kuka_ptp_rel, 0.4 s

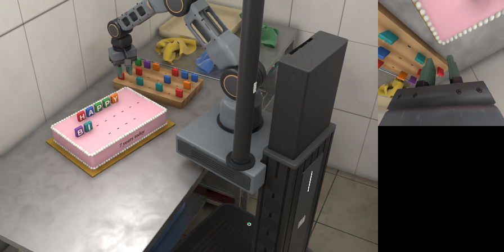R joints -4 41 87 1 52 25, 579 43 128, 0 1 -100, 36 93 1, 28. Torso joints 540. Base. Camera -643 1088 1082, 52 -60 -61, -76 -65 0

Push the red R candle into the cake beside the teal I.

PTP_REL {A1 10.23, A2 10.27, A3 -13.63, A4 -0.51, A5 3.66, A6 -35.11}
